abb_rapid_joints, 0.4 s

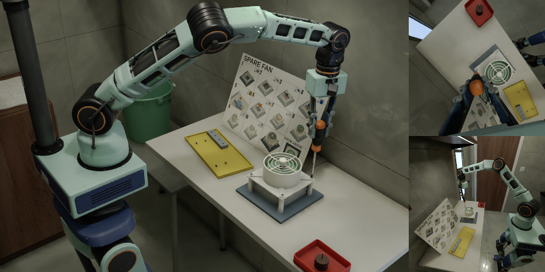R joints 45 48 34 66 -26 74 -79, 573 -286 253, -1 -1 -100, -91 41 0, 29. Torso joints 445. Base. Camera -381 -992 955, 51 67 -54, 80 -61 0
MoveAbsJ [45.4,47.7,34.0,65.6,-26.2,74.1,-79.1], vmax, fine, tool0;
g_MoveTo 28.6;
Set_torso [444.8];
Set_base [0.0,0.0,0.0];

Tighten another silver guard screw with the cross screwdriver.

MoveAbsJ [39.5,46.0,22.0,64.7,-16.5,72.9,-29.4], vmax, fine, tool0;
g_MoveTo 1.5;
Set_base [-0.2,0.1,0.0];
